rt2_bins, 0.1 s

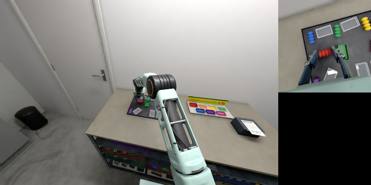R 695 270 50, 35 0 -94, 0 -100 0, 56. Base. Camera 6 151 666, 79 15 -60, 18 -98 0

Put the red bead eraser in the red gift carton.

0 129 118 135 128 128 128 157 128 128 128
